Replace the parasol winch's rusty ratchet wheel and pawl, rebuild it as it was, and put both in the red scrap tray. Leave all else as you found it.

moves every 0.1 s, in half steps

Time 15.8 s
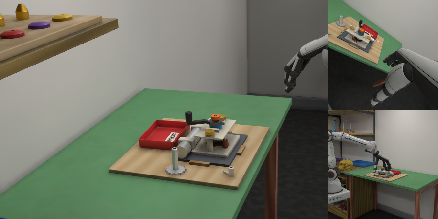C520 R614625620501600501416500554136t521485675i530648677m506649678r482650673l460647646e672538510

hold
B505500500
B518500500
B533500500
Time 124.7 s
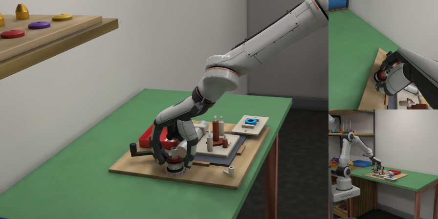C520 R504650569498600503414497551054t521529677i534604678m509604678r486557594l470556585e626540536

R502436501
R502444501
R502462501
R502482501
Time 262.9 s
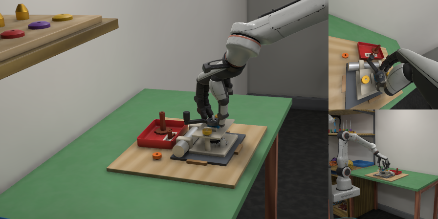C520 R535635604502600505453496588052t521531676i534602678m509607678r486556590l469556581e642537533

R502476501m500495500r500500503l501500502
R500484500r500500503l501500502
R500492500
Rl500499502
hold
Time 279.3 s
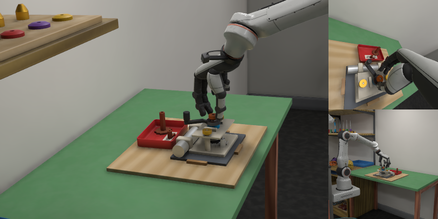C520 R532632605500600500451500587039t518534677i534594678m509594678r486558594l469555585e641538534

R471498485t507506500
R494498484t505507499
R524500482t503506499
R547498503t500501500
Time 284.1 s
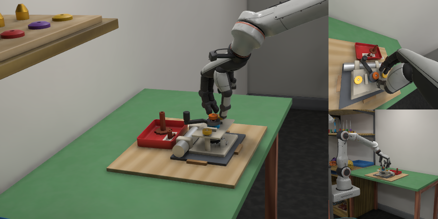C520 R538631609500600500451500587033t521540676i534594678m509594678r486558594l469555585e644537533

R484500512
R485500487
R481498473
R471500471t505499501
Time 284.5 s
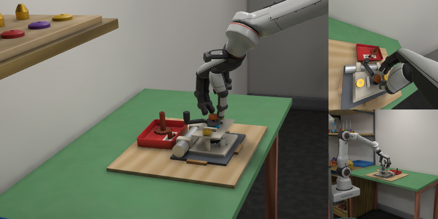C520 R534632607500600500451500587034t512539676i534594678m509594678r486558594l469555585e642537534

R467500478t509499501
R470500483t514502501
R491498481t512507500
R521498479500502500500t505506499
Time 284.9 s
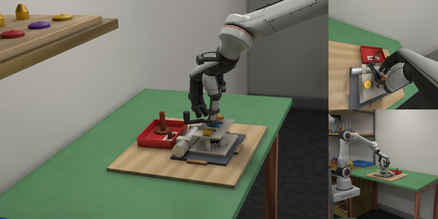C520 R531632603501600500451500587033t526539677i534594678m509594678r486558594l469555585e640538535

R530498490499516502500t498501500
R523498507499528502500t496499500
R512502510500520500500t496499500
R503504505
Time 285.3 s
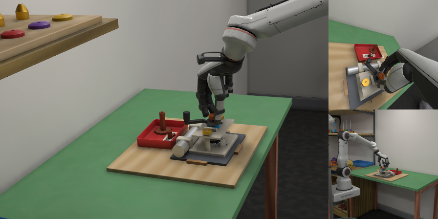C520 R534632603499600500463499593033t522539677i534594678m509594678r486558594l469555585e642537533

hold
hold
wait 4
Rt500505500i500494500m500495500
hold
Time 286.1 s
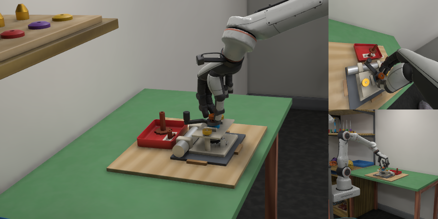C520 R534632603500600500463500593031t522541677i534592678m509593678r486558594l469555585e641537534

Rt500505500i500494500m500495500
Rt499505500i500494500m500495500
Rt499501500i500494500m500495500
Rt500499500i500499499m500495500
Rt500506498i499495498m500498499
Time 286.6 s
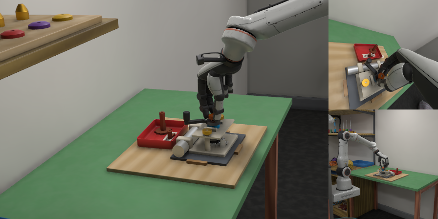C520 R534632603500600500463500593020t521544677i534586679m509586678r486558594l469555585e641537534

Rt501519495i498490497m500494497r500500497l501501497
Rt502528491i497485496m500490495r500500496l501501496
Rt502522493i498487496m500491496r500500496
R502498501500512500500r500500496l501501496
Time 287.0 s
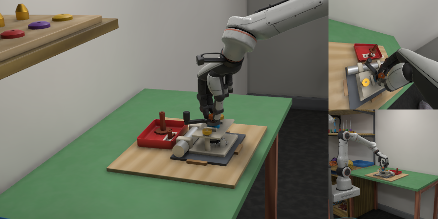C520 R534632603500600500463500593017t521547676i534585679m509585678r486558590l470556581e641537534

R502498501500534500500r500500496
R500500500499548498500r500501496l501501497
R500500500499552498500t505521494r500501496l500501497
R502498501501542498500t508523493m499489495r500501496l500500497
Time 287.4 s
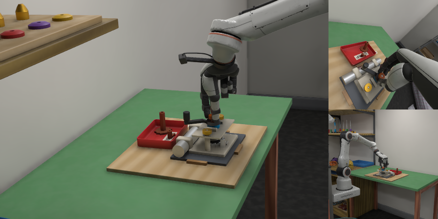C520 R534632603500600500498500600017t516547676i535583678m509587678r486558584l470558576e634538536

Rt510523493m499488495r499501496l500501497
Rt511526492i497488496m499486494r499501497l500501497
R504500499498502499500t512529490i496487495m499484493r499501498
Rt513531489i496486495r500502498l500501498
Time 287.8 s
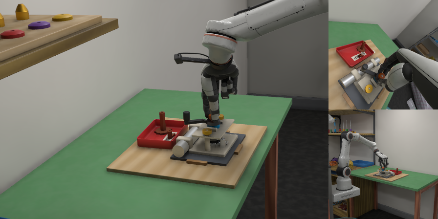C520 R534632603500600500503500600017t516547676i534583678m510587678r486559580l469559573e631539537

hold
R504498499500500500500t507516496i498493498m499492497r500501500l501500500
Rt499500500i501500500m500499500r500499501l500499501
Rt500499500i500501500m500501500
Rt500499500i500501500m500501500
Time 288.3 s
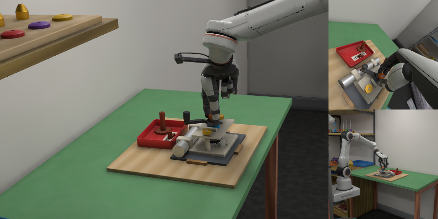C520 R534632603500600500503500600021t515545676i535585679m510589679r486559581l469559573e631539537

R502500501t501498500i499502500m500502500
Rt501497500i500502500m500502500
Rt503492500i500510499m500508499r500498503l501498503
Rt504488500i499515499m499515499r500498509l502497505
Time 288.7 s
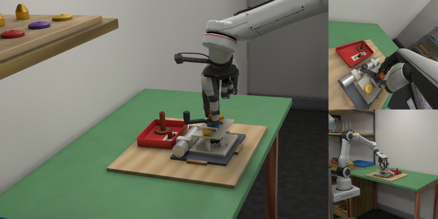C520 R534632603500600500503500600028t516541676i535589678m510592678r486559581l469558574e631539537

Rt504485500i499517500m499516500l501498507
Rt503489500i499512500r500500504l501499505
Ri500506500m500504500r500500503l500500505
Rr500500503l500500503
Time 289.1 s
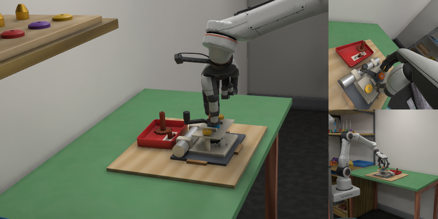C520 R534632603500600500503500600060t521526676i534607678m509608678r486557590l470556582e631539537

Rl500500503
Rr500500503
R502490501
R502474501
R506456502500490500500
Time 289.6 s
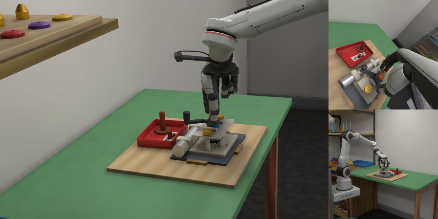C520 R534630603500600500503500600060t521526676i534607678m509608678r486557594l469556584e632539537

R515442505500474500500
R529438508500462500500
R540442512499454502500
R544450513499456502500
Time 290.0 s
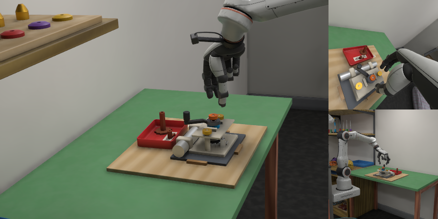C520 R539618605501600500476500597060t521526676i534607678m509608678r486557594l469556584e645537532

R545456515499460502500
R538466511500466500500
R531476509500474500500
R521486506500484500500
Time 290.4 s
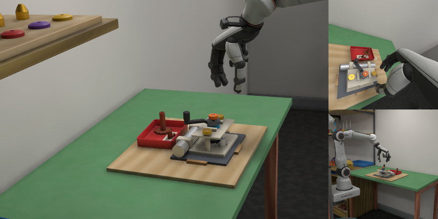C520 R548610607500600500452500587060t521526676i534607678m509608678r486557594l469556584e655538526

R515488506500490500500
R510492503500492500500
R506496502
hold
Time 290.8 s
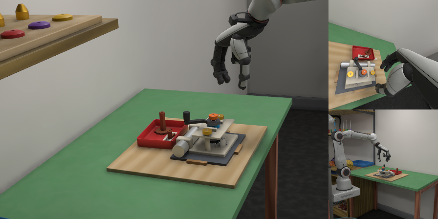C520 R550609608500600500446500584060t521526676i534607678m509608678r486557594l469556584e656538524

hold
hold
hold
hold
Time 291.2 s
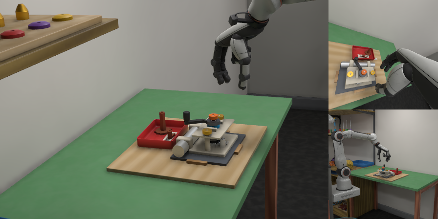C520 R550609608500600500446500584060t521526676i534607678m509608678r486557594l469556584e656538524

hold
hold
hold
